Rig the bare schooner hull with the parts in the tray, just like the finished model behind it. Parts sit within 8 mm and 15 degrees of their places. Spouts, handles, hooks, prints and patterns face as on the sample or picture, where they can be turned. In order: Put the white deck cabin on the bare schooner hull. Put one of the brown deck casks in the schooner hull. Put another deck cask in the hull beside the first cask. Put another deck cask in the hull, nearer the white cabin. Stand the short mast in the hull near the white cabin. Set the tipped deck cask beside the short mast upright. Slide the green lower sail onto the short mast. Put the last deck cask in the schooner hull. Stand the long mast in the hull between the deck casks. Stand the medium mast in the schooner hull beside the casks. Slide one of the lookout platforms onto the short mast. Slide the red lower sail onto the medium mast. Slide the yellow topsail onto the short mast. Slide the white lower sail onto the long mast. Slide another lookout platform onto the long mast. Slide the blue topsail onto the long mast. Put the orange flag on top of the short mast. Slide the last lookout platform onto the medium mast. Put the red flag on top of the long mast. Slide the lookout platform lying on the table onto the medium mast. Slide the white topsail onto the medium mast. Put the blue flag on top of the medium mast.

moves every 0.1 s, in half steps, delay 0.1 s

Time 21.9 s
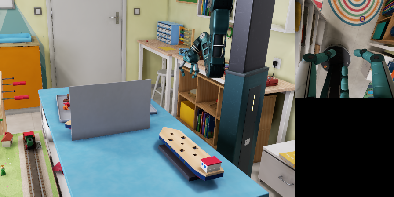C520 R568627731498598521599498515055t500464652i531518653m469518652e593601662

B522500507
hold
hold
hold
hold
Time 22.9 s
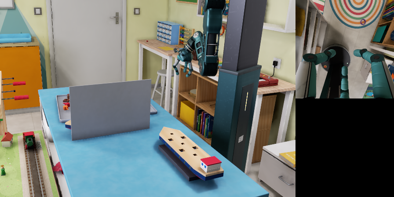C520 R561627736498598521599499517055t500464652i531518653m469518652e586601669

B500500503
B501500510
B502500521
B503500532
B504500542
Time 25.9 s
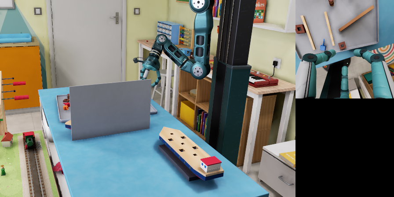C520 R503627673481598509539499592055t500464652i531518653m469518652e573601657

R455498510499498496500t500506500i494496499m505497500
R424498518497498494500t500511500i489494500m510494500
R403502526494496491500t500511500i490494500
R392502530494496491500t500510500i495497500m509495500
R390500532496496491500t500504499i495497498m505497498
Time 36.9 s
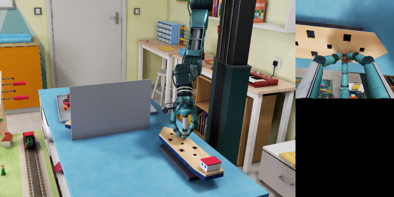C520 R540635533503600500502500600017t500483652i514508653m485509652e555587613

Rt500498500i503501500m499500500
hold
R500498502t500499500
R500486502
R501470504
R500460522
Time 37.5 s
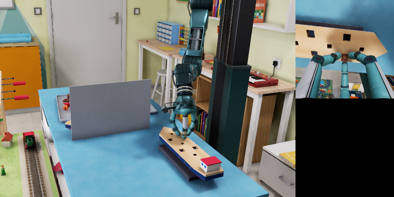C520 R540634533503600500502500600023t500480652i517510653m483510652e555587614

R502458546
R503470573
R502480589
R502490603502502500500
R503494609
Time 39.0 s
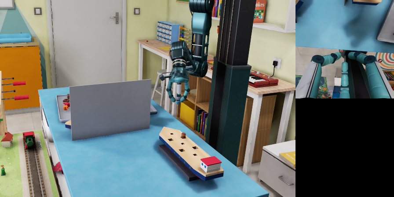C520 R539624604502600500505500600023t500480652i517510653m483510652e573601667

R466502579
R462502572
R458500569
R453500567502502500500
R441500566500504502500
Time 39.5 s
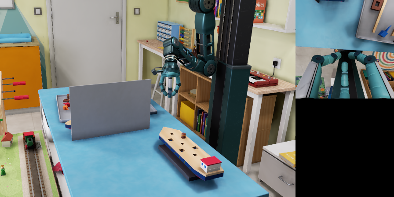C520 R530624625502600499506501600023t500480652i517510653m483510652e582600667

R428498564499506504500
R411496557497508509500
R401494550496510511500
R397494547496510513500
R397496549496510511500
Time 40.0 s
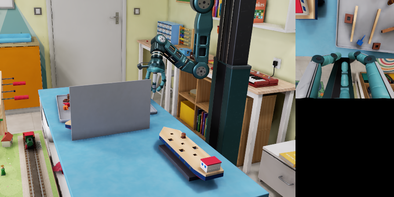C520 R511624640497600496511504599023t500480652i517510653m483510652e571602660

R399498549499508508500
R401498550501506506500
R400500553
R400504557504500501500
R407508557506498497500
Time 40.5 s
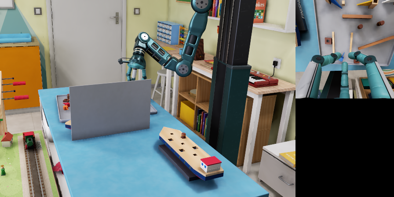C520 R484623653490599495517507598023t500480652i517510653m483510652e549600663

R411510559505498495500
R422514555505496493500
R432516553504494491500
R441520547504492491500
R446524540503494493500
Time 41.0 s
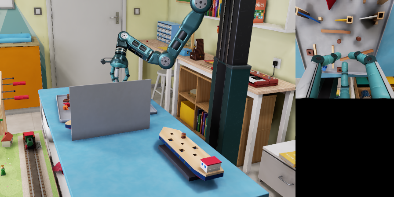C520 R463626668496600498514502599023t500480652i517510653m483510652e528591671

R449532534501496496500
R452538527
R467544518
R481542509
R492526503
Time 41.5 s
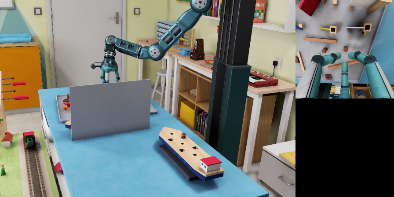C520 R450636676501600499511500599023t500480652i517510653m483510652e515582676

R498510500
hold
hold
R500514498
R501528496
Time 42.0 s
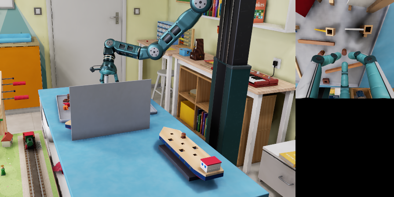C520 R450638677500600500511500599023t500480652i517510653m483510652e515581676

R501536496
R500536498
R500528500
R500518500
hold
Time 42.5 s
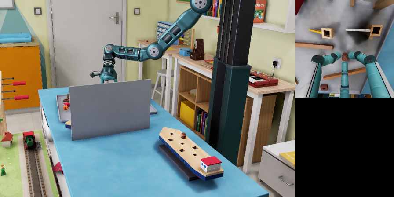C520 R450646676500600500511500599023t500480652i517510653m483510652e514581676

R500502500
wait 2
Rt500505500i495497500m504498500
hold
Rt500505500i495497500m504498500
Rt500505500i495497500m504497500
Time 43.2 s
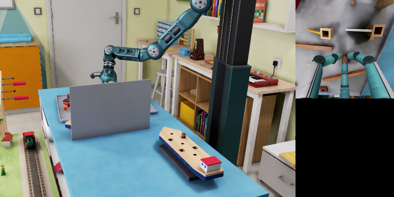C520 R450647676500600500511500599015t500484652i514508653m486508653e514581676

Rt500502499i496498498m503498498
Rt500505497i491495495m508495495
Rt500509495i487492491m513492492
Rt500510494i486492491
R500492500t500510495
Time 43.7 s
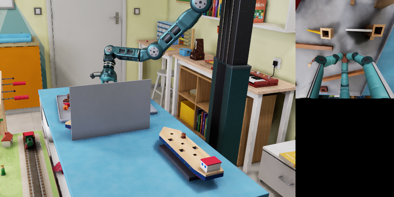C520 R450647676500600500511500599012t500486652i512507652m487508652e514581676

R500476500
R508460497t500509496i487493493m513492493
R522452488
R539454479
R554462470
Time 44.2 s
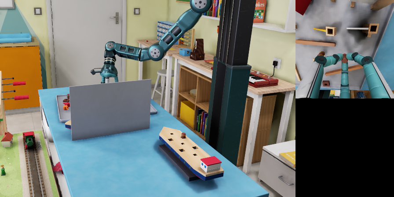C520 R452639675500600500511500599012t500486652i512507652m487507652e519585674

R562470462
R569474457500500500500
R571474453500502502500
R568472447499504506500
R568470439497504507500
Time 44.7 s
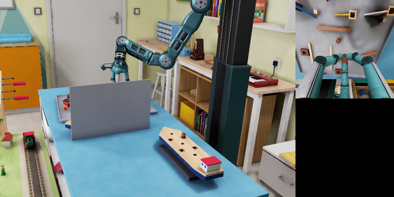C520 R469631664498600500512500599012t500486652i512507652m487507652e535595667

R573468432495504507500
R578466427495502505500
R582466424494500503500
R580468423496498499500
R581470422
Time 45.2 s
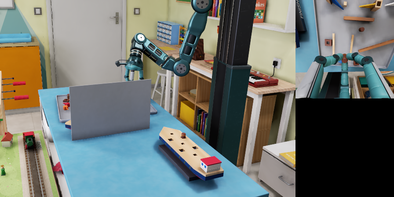C520 R487624648493600497514504599012t500486652i512507652m487507652e550600662

R580470423499496496500
R581472420499494494500
R577472419501494494500
R574472415503494493500
R568470413503494493500
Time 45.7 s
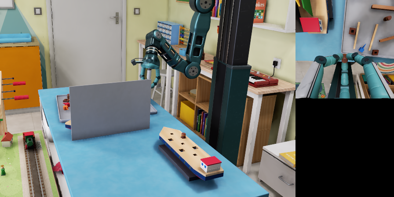C520 R508616627496600497510504599012t500486652i512507652m487507652e561601659

R559470410503494493500
R552470405
R545470400500498498500
R538468396500498498500
R531466393
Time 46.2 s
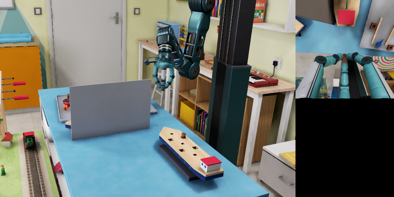C520 R523608604499600500506500600012t500486652i512507652m487507652e557600650

R527468389500498498500
R521468389500498500500
R514468388
R508468387498498500500
R504470387
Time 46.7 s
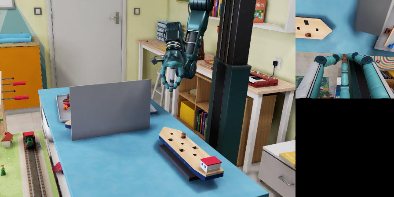C520 R529599572500600501505499600012t500486652i512507652m487507652e549591624

R500470388498496500500
R494474389
R490480390
R489500396
R492532408498498500500
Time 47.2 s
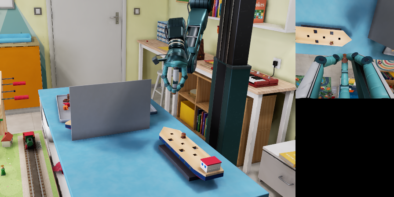C520 R529593546500600501503499600012t500486652i512507652m487507652e547581608

R493566426
R492594447496498501500
R492610467
R495612483
R497598492
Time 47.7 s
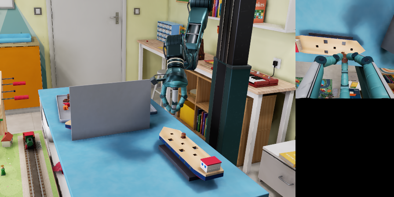C520 R527610528500600501502499600012t500486652i512507652m487507652e548577603

R498576500
R498550502
hold
hold
hold
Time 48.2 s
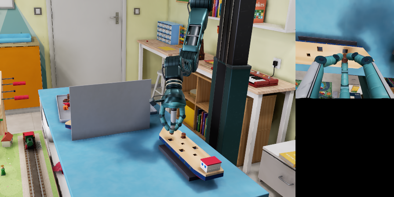C520 R527627527500600500502500600012t500486652i512507652m487507652e549580606

Rm512491492
R498512500502498498500m512491492
R498534500503498495500m512491493
R496542501m512492493
R498530500m512491493
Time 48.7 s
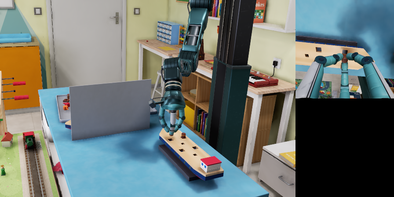C520 R527631527502600501501499600011t500486652i512507652m487507652e548580606

R500516500m512491493
R500512500m512491493
R500510502m512491493
Rm512491493
Rm512491493
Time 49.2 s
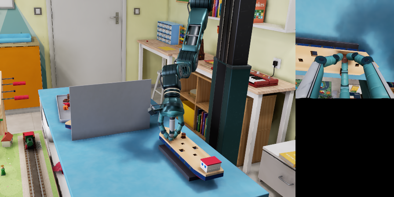C520 R527635527502600501501499600011t500486652i512507652m487507652e548580606

Rm512491493
Rm512491493
Rt500505498i493496497m506495497
Rt500499500i499500500m501500500
Ri501500500m499500500
Rt500499500i501501500m499501500
Rt500498499i502501499m498501499
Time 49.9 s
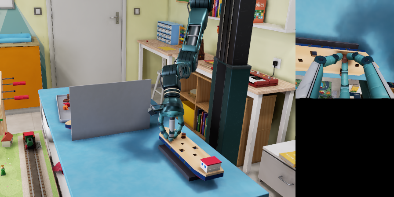C520 R527635527502600501501499600014t500485652i513507653m486508653e548580607

Rt500497499i502501499m498501499
Rt500497500i502501500
Ri503502500m499501500
R500492500m499501501
R500476500t500499501i502501500
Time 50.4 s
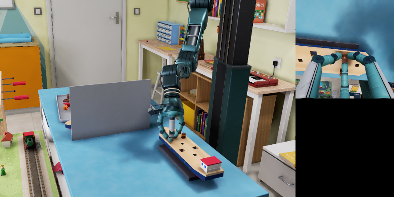C520 R527635527502600501501499600020t500481652i515509652m484509652e548580607

R500452500
R501424504
R500404512
R498394525500502500500
R497394539
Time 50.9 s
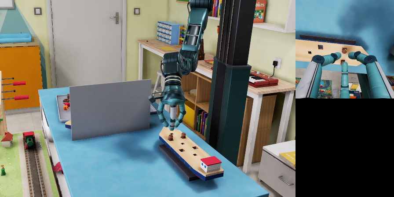C520 R527621528502600500501500600023t500480653i517510652m483510653e548579606

R496402556500502500500
R495418572498502500500
R495436586
R495452598500502498500
R495464609500502498500
